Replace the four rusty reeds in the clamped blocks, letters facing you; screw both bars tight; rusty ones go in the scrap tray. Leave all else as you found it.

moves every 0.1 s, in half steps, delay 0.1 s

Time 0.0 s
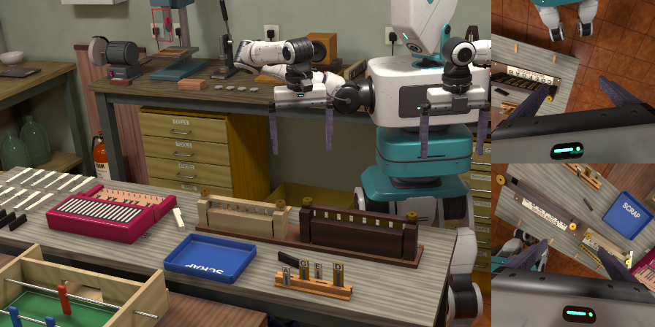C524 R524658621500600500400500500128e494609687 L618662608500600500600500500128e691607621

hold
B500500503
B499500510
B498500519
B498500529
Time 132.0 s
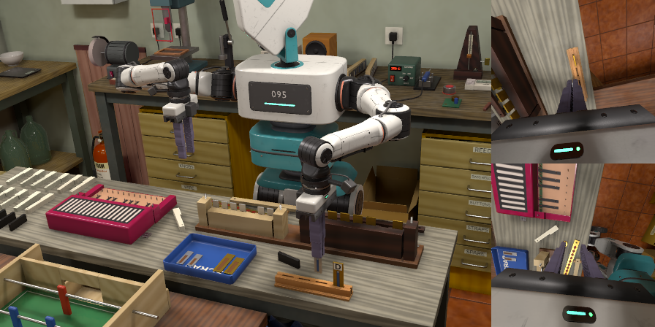C524 R439681681500600500543500590037e392633736 L528697562500600500449500414002e583635614

L519416543502570500500e534460510
L516416547502578500500
L500428558502584500500
L481446569502590500500
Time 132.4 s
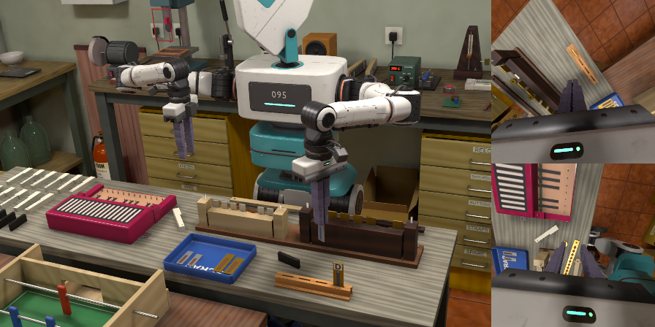C524 R440681681500600500543500590037e392633736 L531679571500600499411500454002e590628616

L460470576500588498500
L442490579500582500500
L434500581502580500500e473490499
L434502581502580500500e468480502
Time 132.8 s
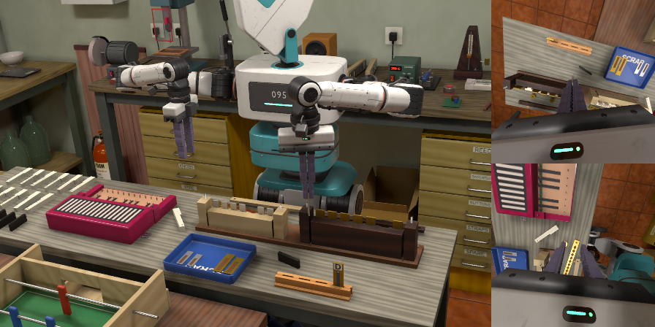C524 R439681681500600500543500590037e392633736 L521673588500600499402500518002e587625616

L435500583502580500500e461484502
L435500583502580500500e454494499
L434500581500580500500e451498500
L434500581500580502500e445498502
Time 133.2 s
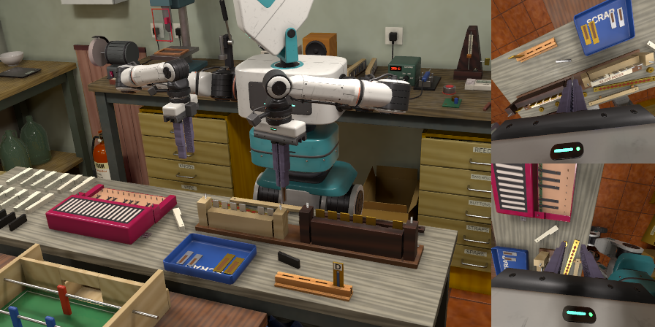C524 R439681681500600500543500590037e392633736 L506673607501600500431501572002e577623616

L434500581502580500500
L437504578502580500500
L447518565500578500500
L459536550500578502500
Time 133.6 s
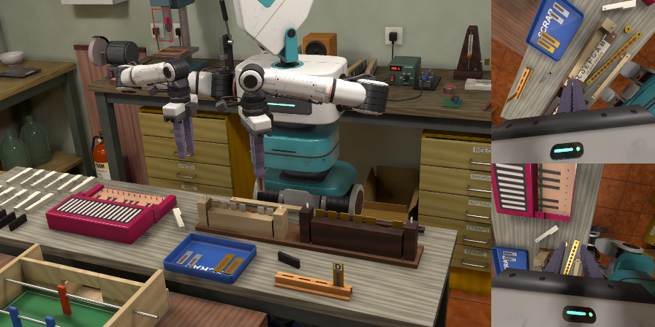C524 R439681681500600500543500590037e392633736 L492674624501600500486500599002e563623618

L476562529502574501500
L490578511502566500500
L499566502500542500500
L500544500500518502500
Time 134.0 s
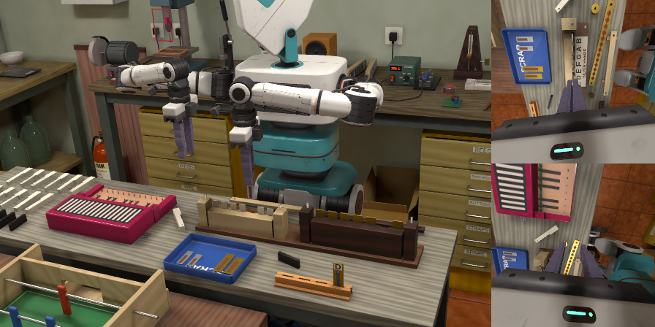C524 R439681681500600500543500590037e392633736 L488688629501600500537499593002e560632616

L500522498
L502508500500500500500
hold
hold
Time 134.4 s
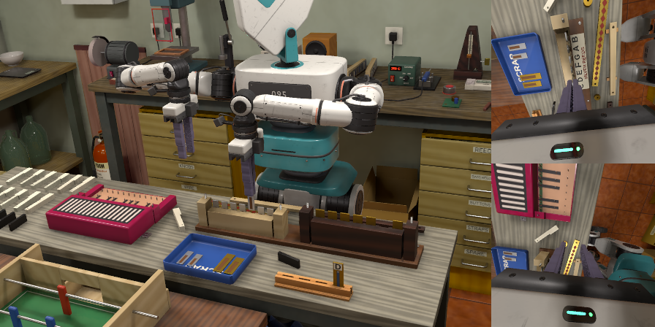C524 R439681681500600500543500590037e392633736 L488692630500600500541500591002e561634616

hold
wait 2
L500504500
L500510500
L500512500
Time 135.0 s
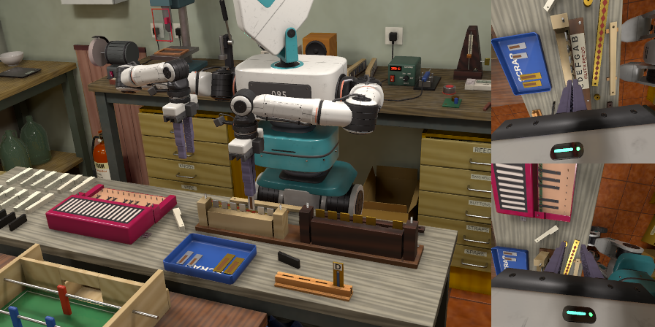C524 R439681681500600500543500590037e392633736 L488693629500600500541500591002e561634616

L498512499
L498508499
L500504498
L500506498
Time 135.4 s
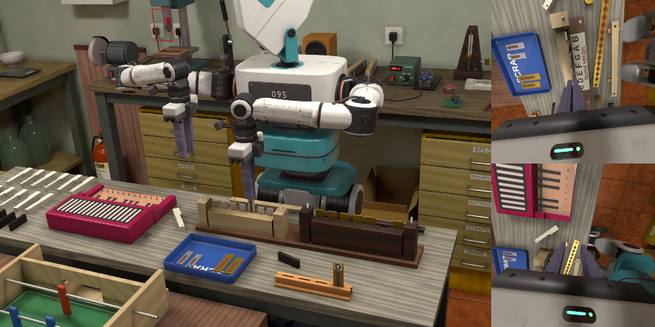C524 R439681681500600500543500590037e392633736 L487695629500600500541500591002e561635616

L500508498
hold
hold
hold
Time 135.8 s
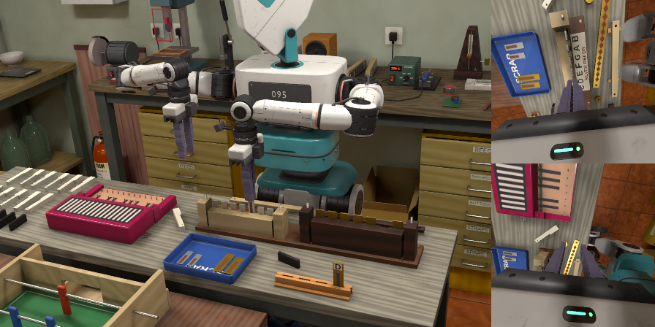C524 R439681681500600500543500590037e392633736 L487696629500600501541499591002e561636615

L500512498
L500522498
L500532500
L500536500
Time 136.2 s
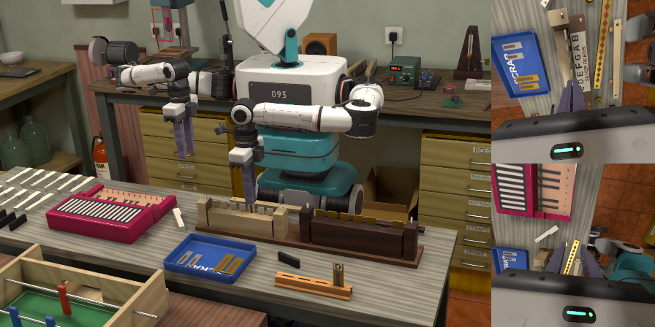C524 R439681681500600500543500590037e392633736 L487700629500600500541500591002e561638615

L500528500
L500516500500500500522
L500508500
L500504500
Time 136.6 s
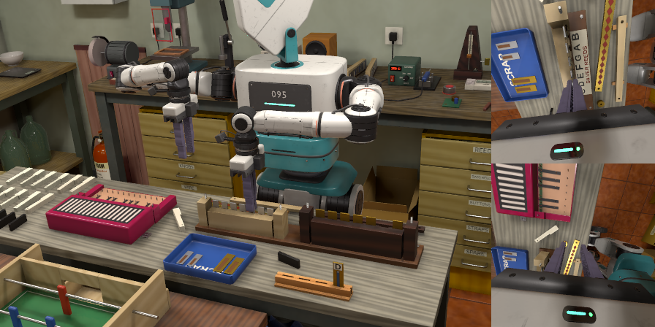C524 R439681681500600500543500590037e392633736 L487704629500600500541500591002e561640615

hold
hold
hold
hold
hold
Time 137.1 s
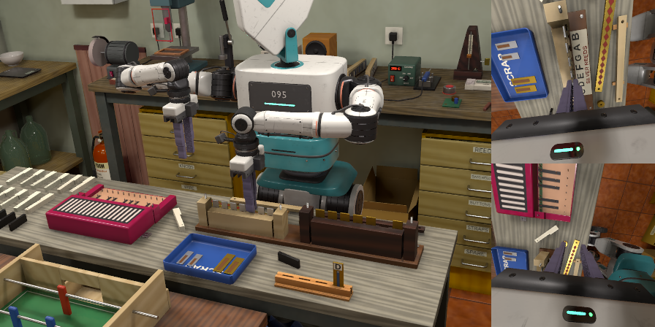C524 R439681681500600500543500590037e392633736 L487705629500600500541500591023e561640615

L500498500
L500484500
L500466500500496500500
L500440500500478500500
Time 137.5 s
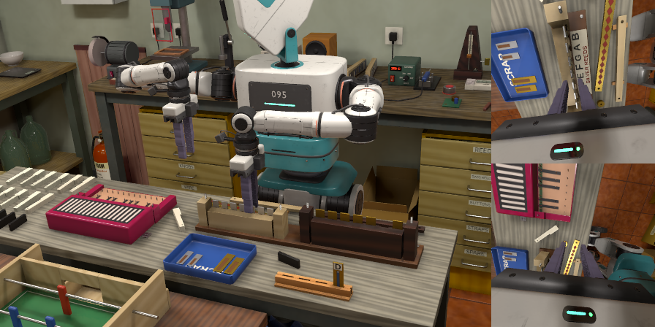C524 R439681681500600500543500590037e392633736 L488702629500600500541500591024e561638615

L503420495500456500500
L513426478500434500500
L526444458500418500500
L540468440500416500500
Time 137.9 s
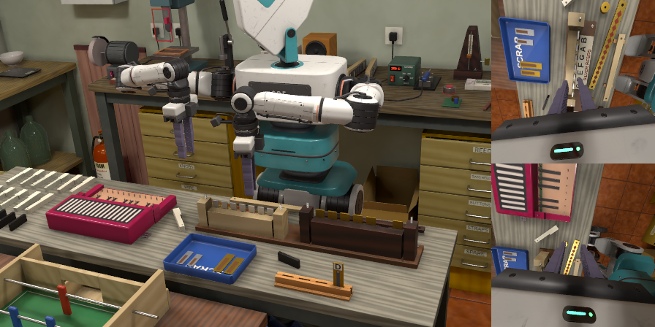C524 R439681681500600500543500590037e392633736 L490687626500600500502500600024e564630616

L549488425500420500500e552488495
L553500418500420500500e557494496
L554500414500420500500e551498497
L554500414500420500500
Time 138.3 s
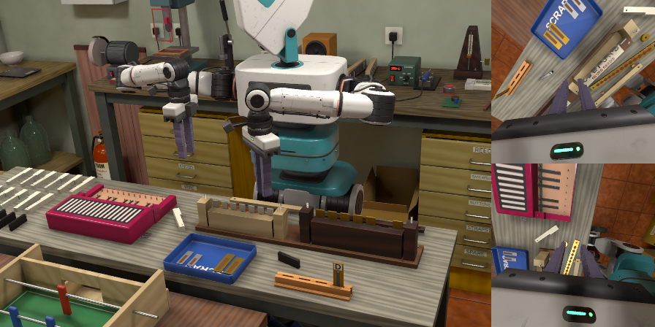C524 R439681681500600500543500590037e392633736 L500684609500600500443500582024e576629615

L555500416500418500500
L557502415500418500500
L557502415500420498500
L555500416498420499500
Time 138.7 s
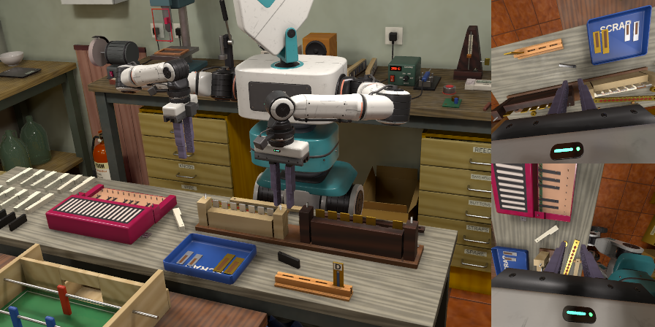C524 R439681681500600500543500590037e392633737 L513684590499600501405499532024e584629615

L554498414498420499500
L554500414500420500500
L555500416500420500500
L555500416498420499500
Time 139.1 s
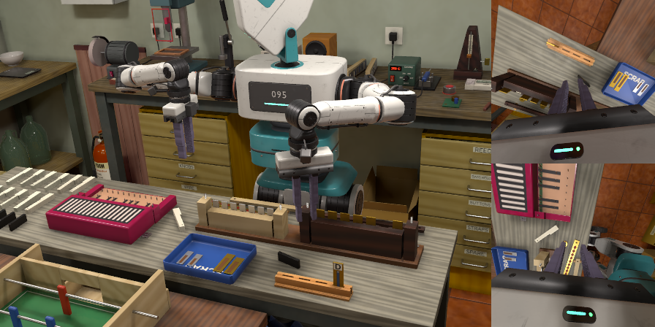C524 R439681681500600500543500590037e392633736 L525684571500600501404500471024e585630615

L551502419498420499500
L544512429498424500500
L537524441498430500500
L522530463498444499500
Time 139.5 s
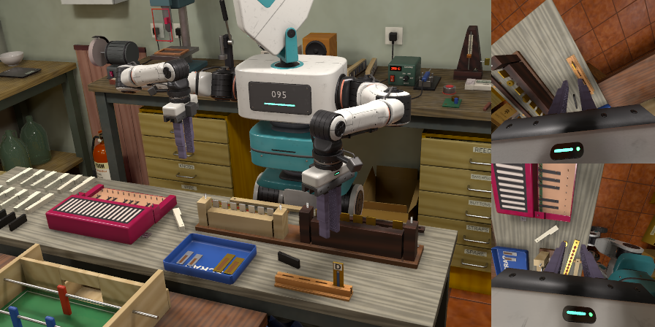C524 R439681681500600500543500590037e392633736 L536686555499600501438500422024e580631614

L509530485498462499500
L501520496500482500500
L500506500500494500500
hold
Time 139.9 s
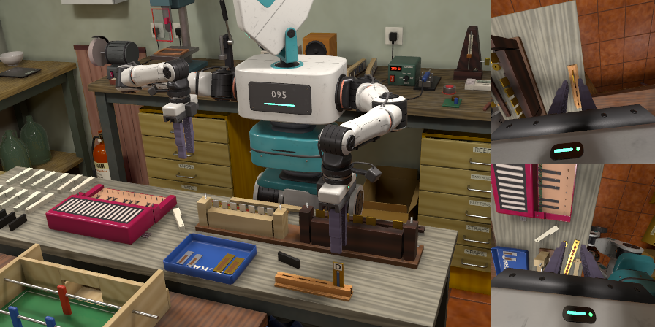C524 R439681681500600500543500590037e392633736 L539691551500600501459500409024e579633614

hold
hold
L498514500
L498528500
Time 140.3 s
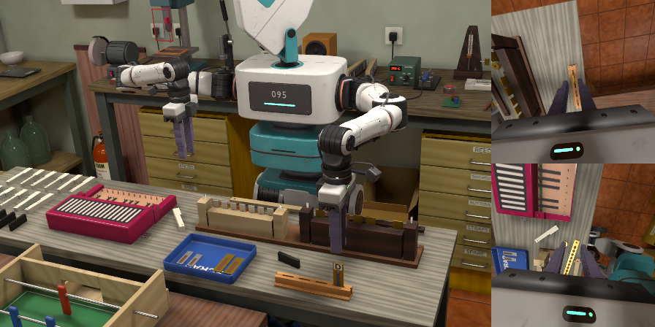C524 R439681681500600500543500590037e392633736 L538691552500600500459500409024e580634614

L498544500
L500554500500498500500
L500548500
L500532500
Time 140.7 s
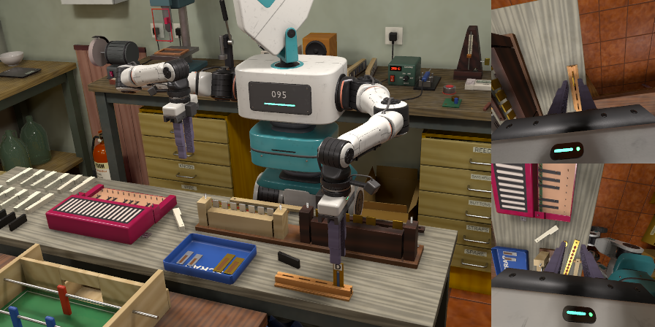C524 R439681681500600500543500590037e392633736 L538701552500600500460500409024e581638613

L500516500
hold
L500500500
L500498500500500500476
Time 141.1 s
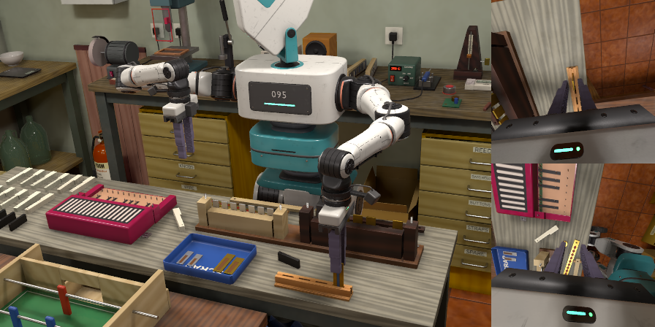C524 R439681681500600500543500590037e392633736 L538704552500600500460500408024e582639613

hold
hold
hold
hold
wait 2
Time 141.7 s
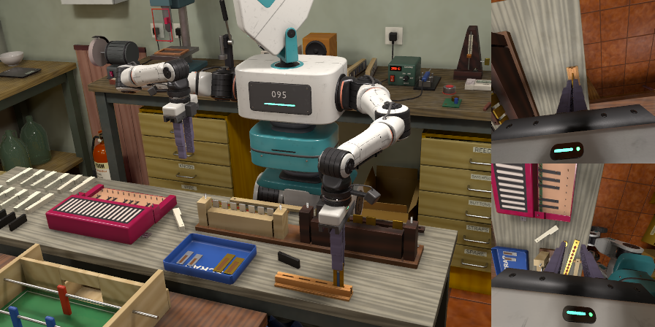C524 R439681681500600500543500590037e392633736 L538704552500600500460500408003e582639613

hold
L500484500
L500468500
L498450500
L501440504500506500500
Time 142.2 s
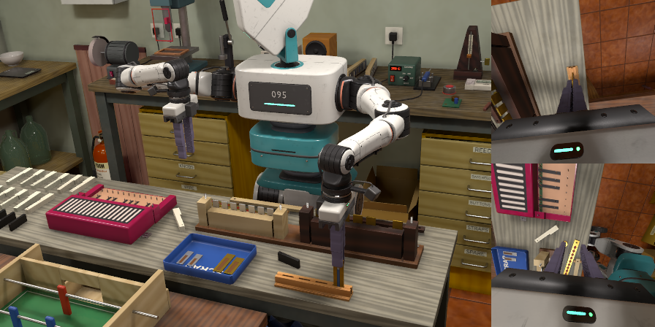C524 R439681681500600500543500590037e392633736 L538700552500600500460500409003e581636613

L506436515500532500500
L513438528500562500500
L518436537500584500500
L521434542500596500500e547466513
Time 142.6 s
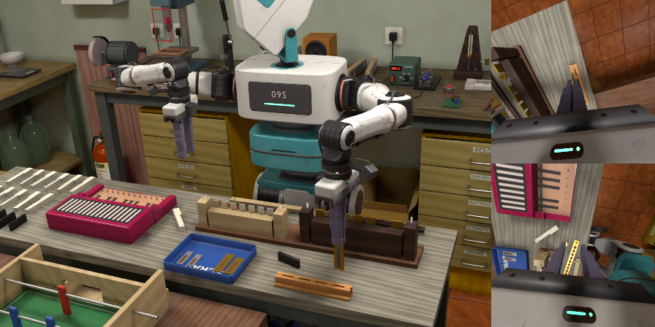C524 R439681681500600500543500590037e392633736 L540686556500600500432500427003e587630615

L522434546502600500500
L525438547501600498500
L533450547500602500500
L542464551502602500500
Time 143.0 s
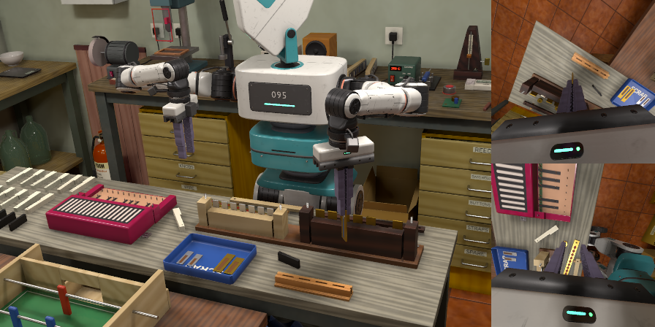C524 R439681681500600500543500590037e392633736 L545672566500600499400500495003e598625618

L553480553502600500500e569492526
L559492553502602500500e576496532
L563498554502602500500e574510531
L565502553501600498500e571518534
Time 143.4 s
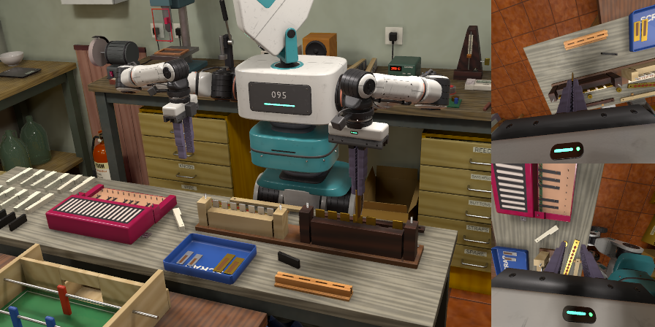C524 R439681681500600500543500590037e392633736 L557668578500600499426500567003e614625625

L562502550501596498500
L555502546502590500500
L542510537502580500500
L529524524502572500500
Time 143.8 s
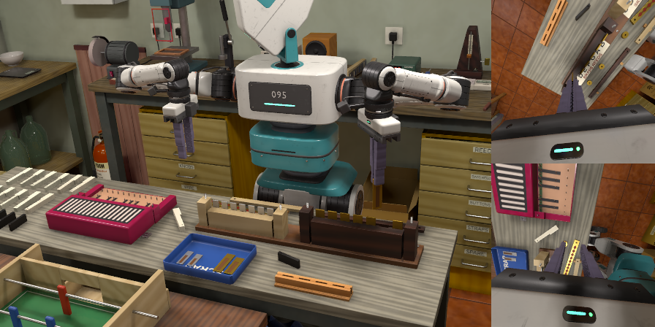C524 R439681681500600500543500590037e392633736 L570668589500600499487501599003e627630632

L513542511501570498500
L503554503500566498500
L502550501500544500500
L500538500500520502500
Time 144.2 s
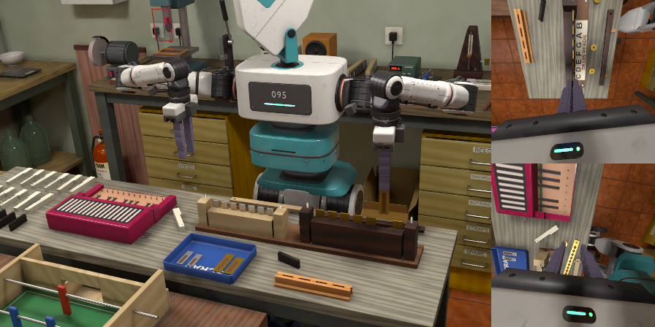C524 R439681681500600500543500590037e392633736 L573678591500600500537500593003e630635634

L500520500
hold
hold
hold
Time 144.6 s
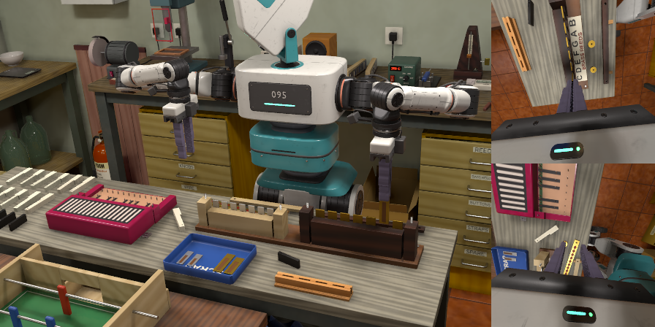C524 R439681681500600500543500590037e392633736 L573682591500600500541500591003e631636634

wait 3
L500504500
L500510500
L500514500
L500512500
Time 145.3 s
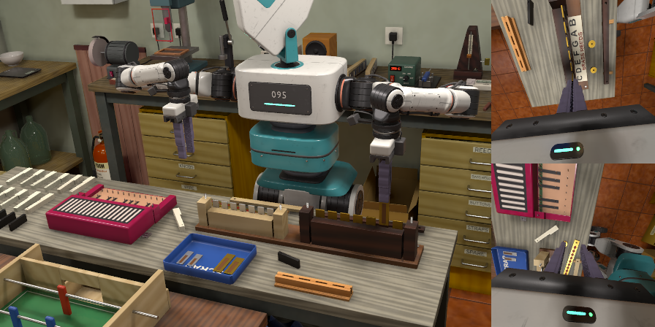C524 R439681681500600500543500590037e392633736 L573684591500600500541500591003e631636635

L500506498
L498504499
L498506499
L498508500
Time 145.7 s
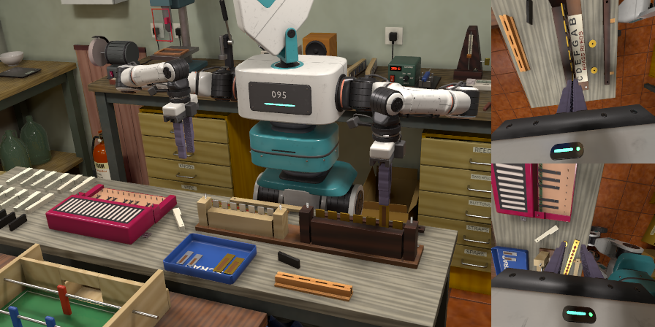C524 R439681681500600500543500590037e392633736 L573685591500600500541500591003e631637634

hold
hold
hold
R512506497 L500510500
R529514493 L500522500
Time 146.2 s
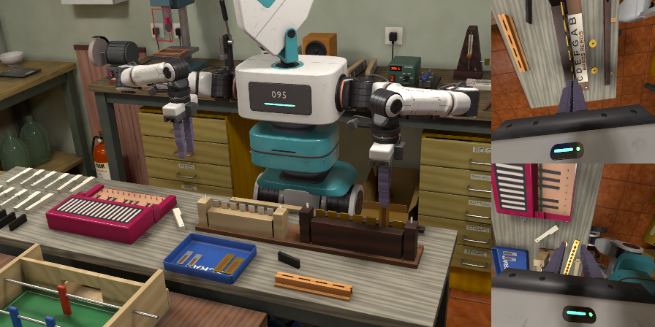C524 R440681681500600500543500590037e392633736 L573686591500600500541500591003e631637635

R550524485 L500536500
R567532481 L498542500e505504505
R579538478502498500500 L498542500
R583540477 L498536500
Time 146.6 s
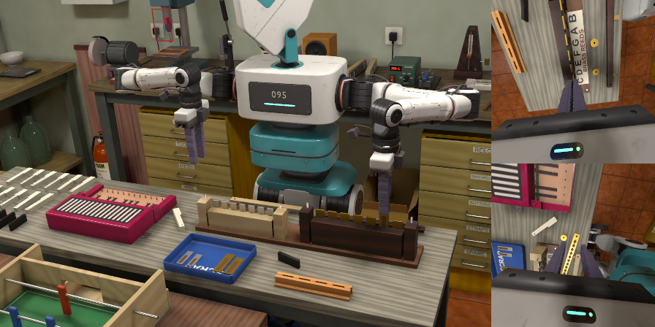C524 R452687678500600500542500591037e395632721 L573694591500600500541500591003e633639635

R583540479 L498528500
R583540479e541496411 L498518500500500500521
R583540477e546496414
R585538476 L498502500
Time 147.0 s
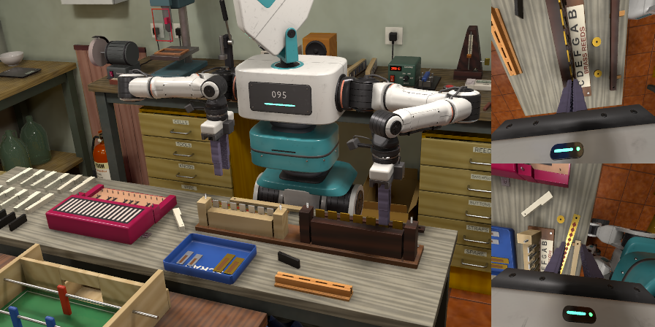C524 R471696673499600501542499591037e404631700 L573700591500600499541500591003e633640636

R585540476
R583540477498498499500
R581538477
R573534479
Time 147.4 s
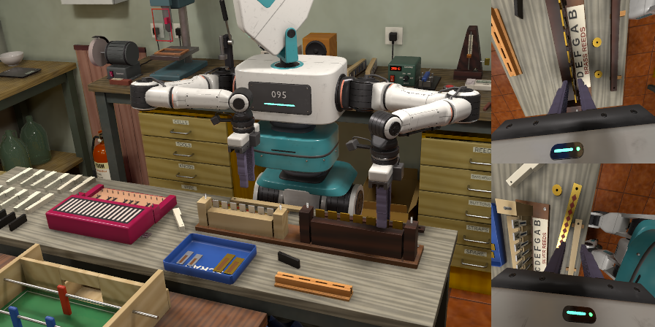C524 R489705668499600500541500591037e419634682 L572700591500600500541500591024e633640636

R556526484
R534516489 L502498500
R515508496 L500484500
R504502499 L500468502500500500515
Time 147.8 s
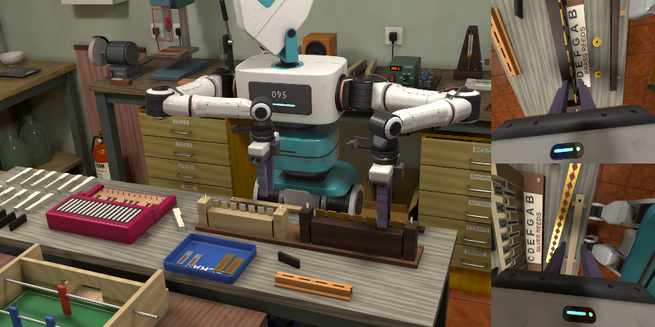C524 R500710665500600500541500591037e426636676 L573699591500600500541500591024e633639636

L501446504
L502432510
L510446530
L518468555
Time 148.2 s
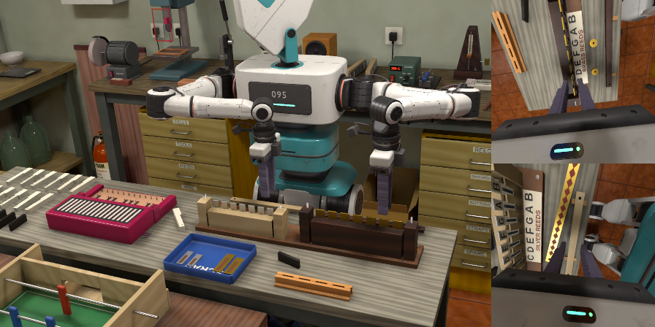C524 R500710665500600500541500591037e426636676 L573687593500600499541501591036e633637637

L528484576
L531496589
L530502593
L525508591
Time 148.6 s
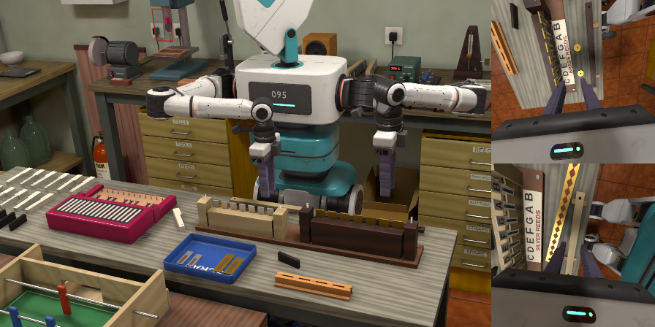C524 R500710665500600500541500591037e426636676 L579684610500600499541501591039e643641648

L506528579
L483548564
R500500500 L464562544
L454568530
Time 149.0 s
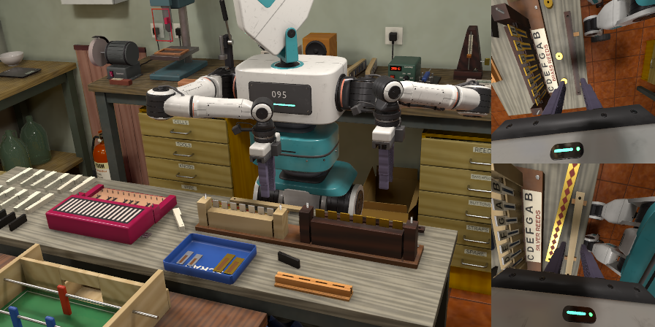C524 R500710665500600500541500591037e426636676 L579692626500600499541501591039e646643652

L461554518
L476534510
L487516505
L497504503
